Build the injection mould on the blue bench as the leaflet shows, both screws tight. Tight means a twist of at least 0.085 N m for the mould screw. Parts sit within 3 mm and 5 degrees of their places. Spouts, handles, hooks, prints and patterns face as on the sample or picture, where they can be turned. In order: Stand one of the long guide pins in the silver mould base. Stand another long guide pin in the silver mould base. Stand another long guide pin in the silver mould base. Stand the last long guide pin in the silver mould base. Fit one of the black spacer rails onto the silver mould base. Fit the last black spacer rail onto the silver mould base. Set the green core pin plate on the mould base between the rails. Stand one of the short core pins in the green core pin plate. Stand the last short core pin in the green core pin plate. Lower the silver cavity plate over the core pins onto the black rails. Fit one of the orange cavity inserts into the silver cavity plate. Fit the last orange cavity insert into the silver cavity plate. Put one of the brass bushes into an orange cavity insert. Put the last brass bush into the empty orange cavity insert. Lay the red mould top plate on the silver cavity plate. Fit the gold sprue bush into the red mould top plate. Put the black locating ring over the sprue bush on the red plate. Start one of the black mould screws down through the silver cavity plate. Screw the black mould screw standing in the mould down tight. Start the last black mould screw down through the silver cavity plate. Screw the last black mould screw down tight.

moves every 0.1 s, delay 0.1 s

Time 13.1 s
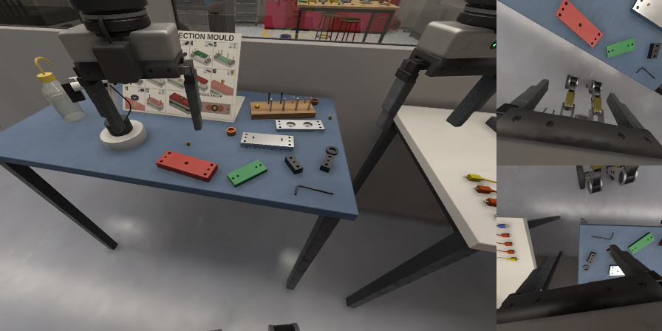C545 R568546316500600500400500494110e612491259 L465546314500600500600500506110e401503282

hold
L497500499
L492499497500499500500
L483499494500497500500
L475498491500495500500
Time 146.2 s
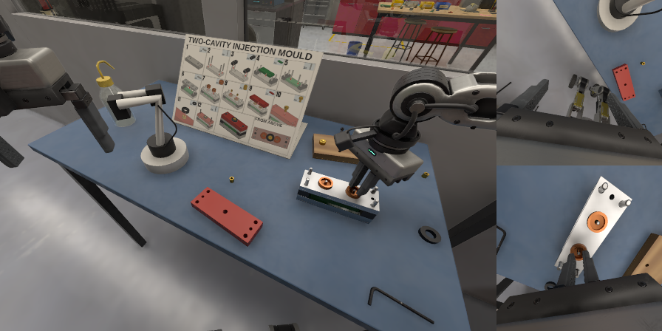C545 R561588317500600500469500595015e618523274 L432550303500600500597500526110e378513259

R482477505500500500504e490485512
R469485509
R458496512499500500505
R452504513
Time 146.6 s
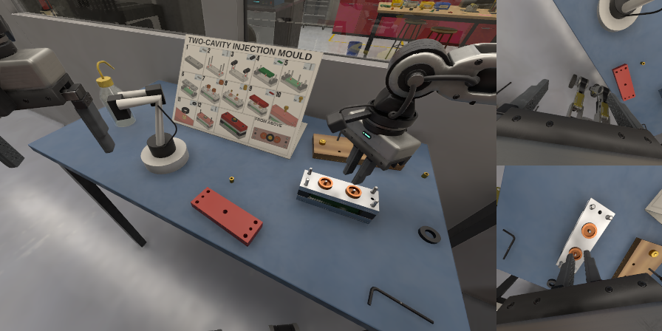C545 R553580319500600501469499595019e613518280 L432550303500600500597500525110e378513259

R452506513500500500504
R452507512
R452507513e458497528
R452507513e457499525
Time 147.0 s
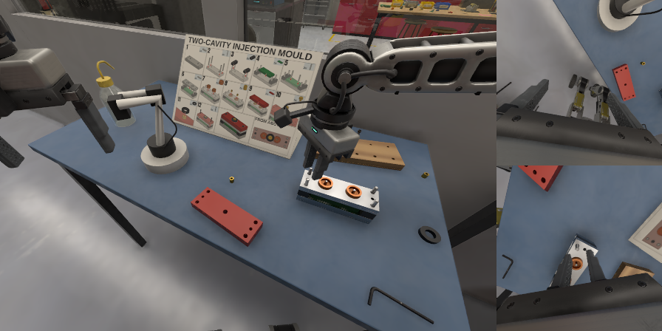C545 R533582324501600499469501595028e597516295 L432550303500600500597500526110e378513259

R452507513e456501522
R452507513
R452507513
R452508513
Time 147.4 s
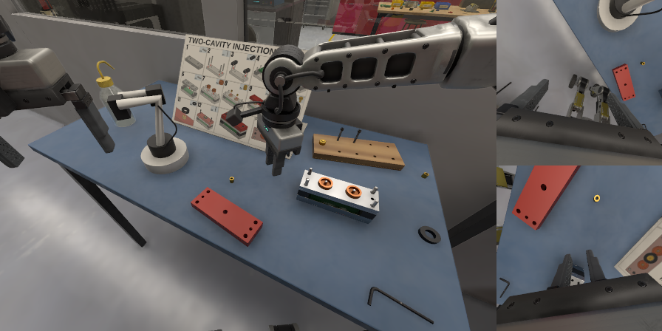C545 R512585330501600499469501595028e578517305 L432550303500600500597500525110e378513259

R455509512
R463512510
R472516508
R484516505
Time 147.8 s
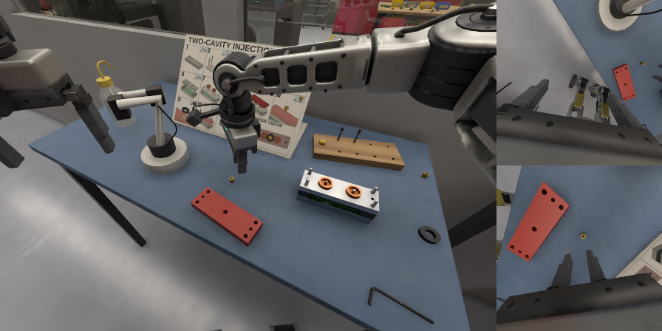C545 R493590335501600499469501595028e559521309 L432551303500600500597500526110e378513259

R494513502
R499506501
hold
hold
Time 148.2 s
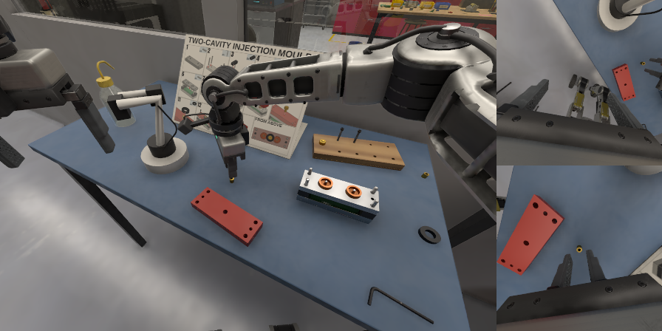C545 R489595336500600500469500595028e554524310 L432550303500600500597500525110e378513259

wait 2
R500506500
R500512500
R500515499
R500515500
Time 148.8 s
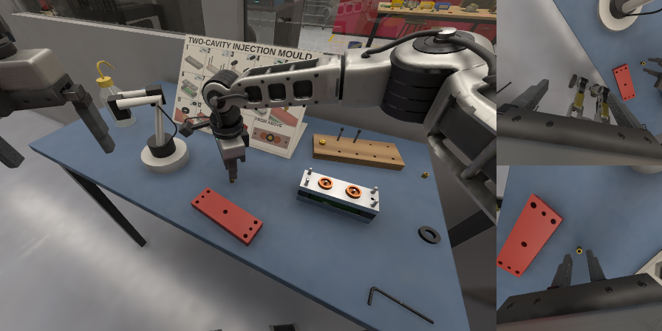C545 R489597336500600500469500595028e554526310 L432551303500600500597500526110e378513259

R500513500
R500509500
R500505500
hold
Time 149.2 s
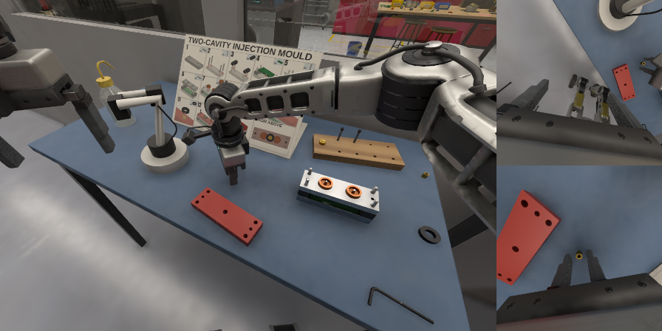C545 R489602336500600500469500595028e553529310 L432551303500600500597500526110e378513259

hold
hold
R500500500500500500473
hold
hold
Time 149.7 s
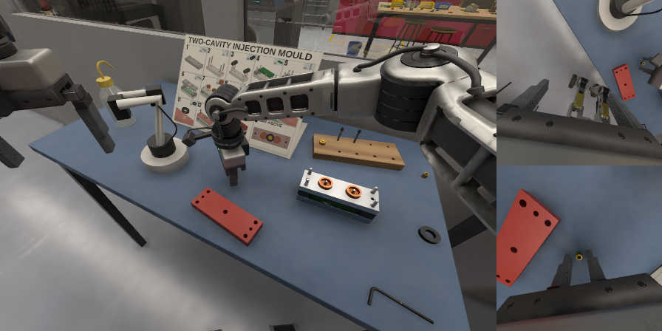C545 R489603336500600500469500595026e553529310 L432551303500600500597500526110e378513259

hold
R500496500
R500489500
R504479499
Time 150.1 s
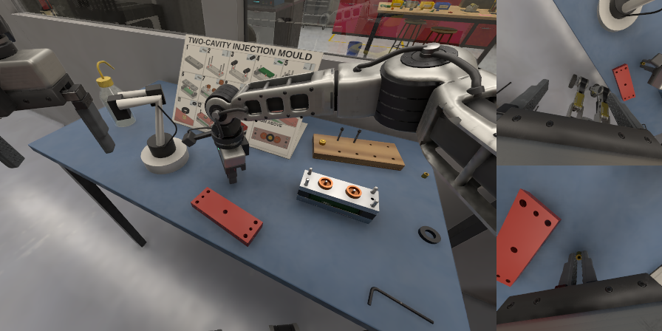C545 R489603336500600500469500595011e553529310 L432551303500600500597500526110e378513259

R510470497
R523469494e527477496
R538475491
R549482488
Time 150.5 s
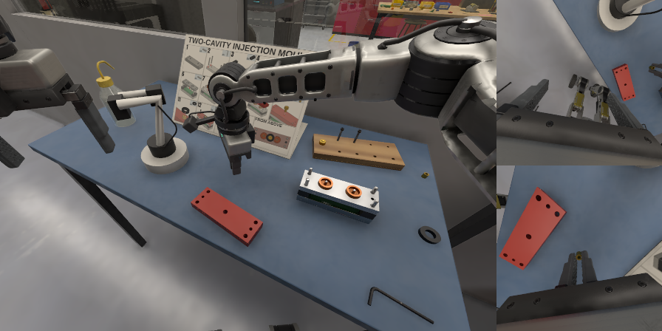C545 R494591335500600500469500595011e559522309 L432551303500600500597500526110e378513259

R553486488
R553487488
R553488487
R553488487
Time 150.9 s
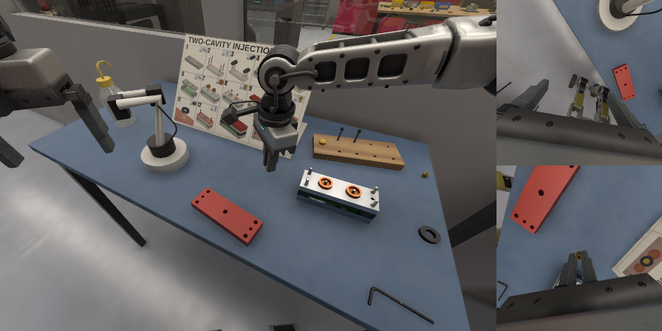C545 R515584330500600500469500595011e581516304 L432550303500600500597500526110e378513259

R553488487e546495471
R549492488499500500500e542499470
R542498490e534503473
R530505493
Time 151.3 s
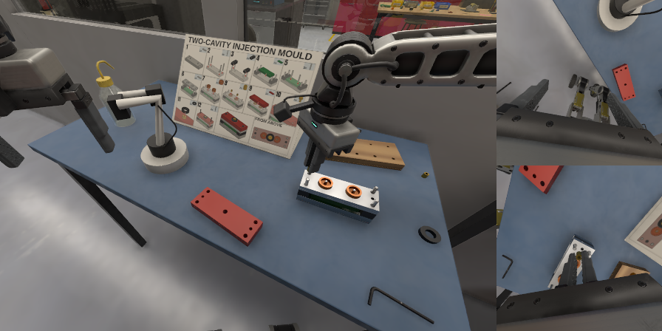C545 R537580324499600500469500595011e601515292 L432550303500600500597500526110e378513259

R516511496
R505511499
R501506500
hold
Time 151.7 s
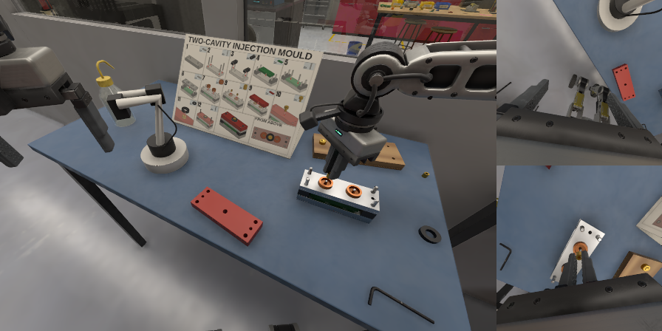C545 R546583322500600499469500595011e607517286 L432550303500600500597500526110e378513259

hold
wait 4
R500504501501500500500
R500508502
R501509501
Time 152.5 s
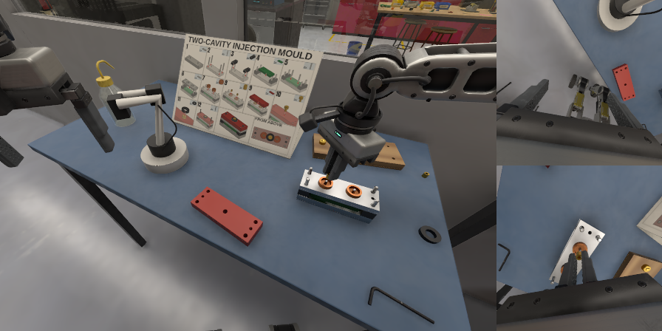C545 R546584322500600500469500595011e607518286 L432550303500600500597500526110e378513259

R500508501
R500507500
R500507500
R500507500
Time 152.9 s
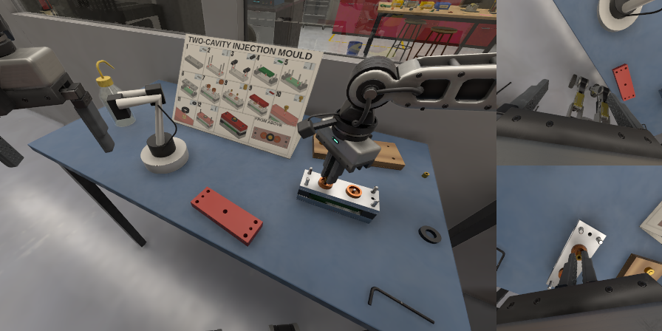C545 R546587323500600500469500595011e607519287 L432550303500600500597500526110e378513259

R500507500500500499500
hold
R500503500500500500500
hold
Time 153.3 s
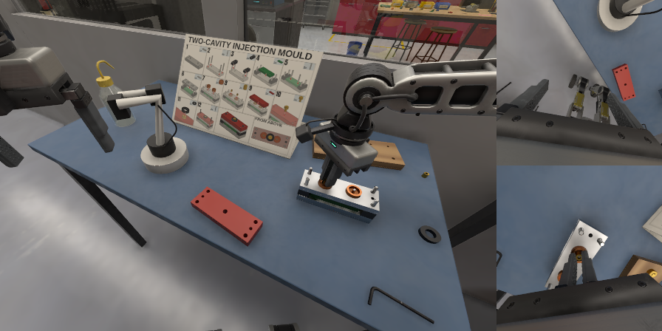C545 R546589323501600500469500595011e607520288 L432550303500600500597500526110e378513259

hold
R500503500500500500510
hold
hold
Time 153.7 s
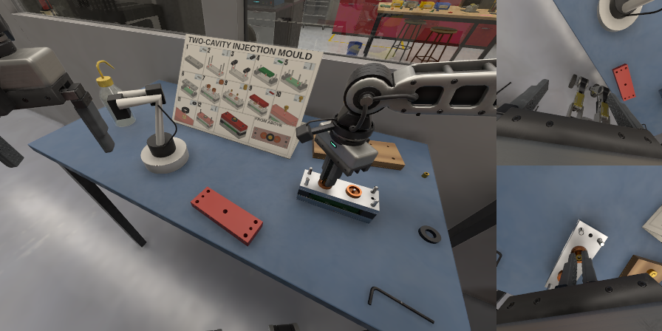C545 R546589323500600501469500595013e607520288 L432550303500600500597500526110e378513259

hold
R500499499
R500492499
R505483501
R513475503
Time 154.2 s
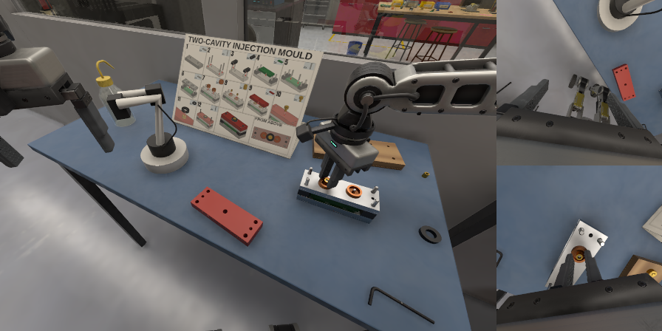C545 R546588323500600500469500595021e607520287 L432550303500600500597500526110e378513259

R526478506500500500503
R540489509e519501478
R549499511e520506476
R552505512e518509477
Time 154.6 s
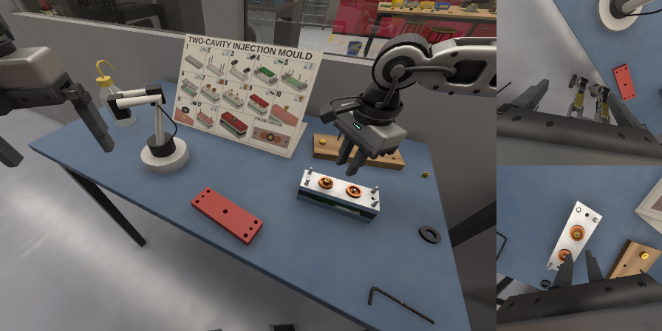C545 R556580325500600501469500595024e613519280 L432550303500600500597500525110e378513259

R552507512500500500505e516508477
R552507512
R551507512
R551508511
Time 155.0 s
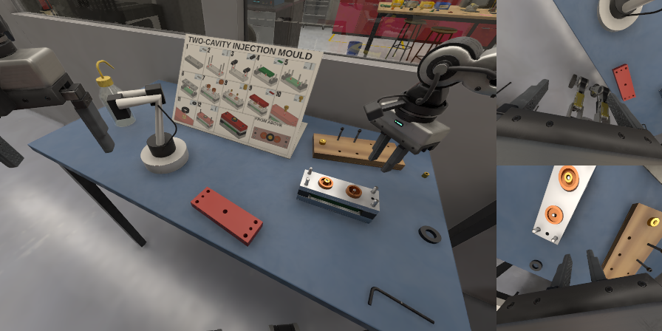C545 R579582330500600501469499595029e620522271 L432550303500600500597500526110e378513259

R551507511
R552506512
R551507512
R551508512
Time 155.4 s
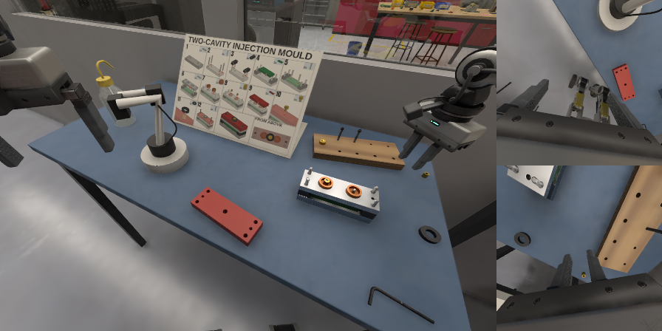C545 R601585335500600500469500595029e623525266 L432550303500600500597500526110e378513259

R546511510499500500500
R537515509e496501508
R525516506e497501506
R513515503e498502504
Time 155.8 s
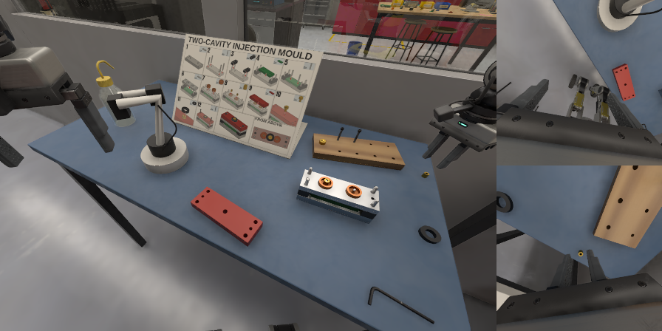C545 R620590339499600499469500595029e622527268 L432550303500600500597500525110e378513259

R505511501
hold
hold
hold
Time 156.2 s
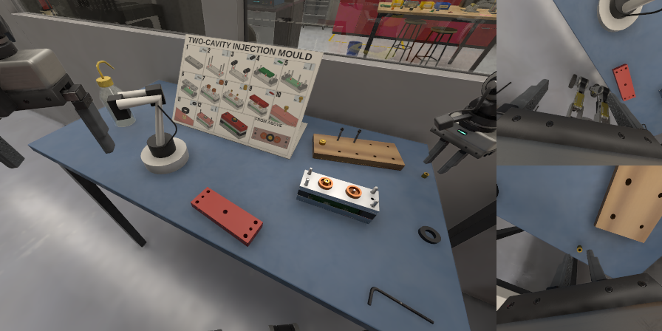C545 R624595340500600499469501595029e621528269 L432551303500600500597500526110e378513259

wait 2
R499505501501500499500
R499511501
R500515500
R500515500
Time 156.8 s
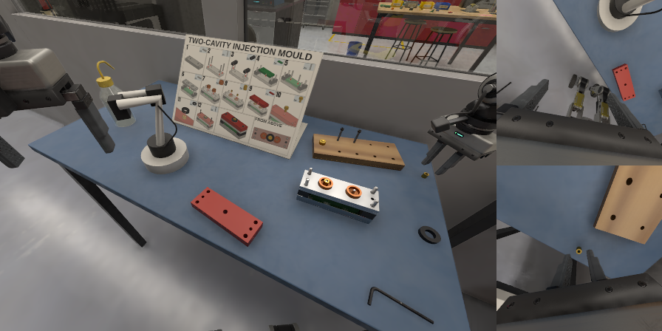C545 R624597340500600500469500595029e621528269 L432550303500600500597500526110e378513259

R500512500
R500508500
R500505500
hold
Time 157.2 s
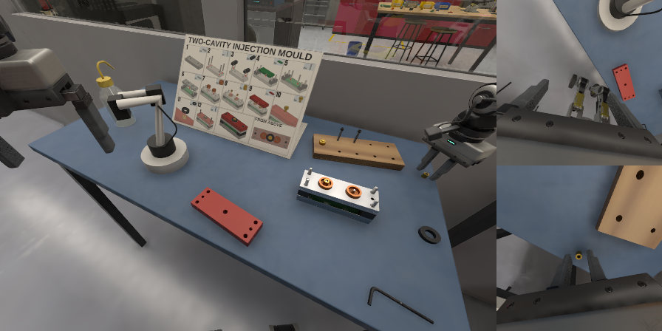C545 R624602340501600500469500595029e621530270 L432550303500600500597500526110e378513259

R500500500
hold
hold
R500500500500500500471
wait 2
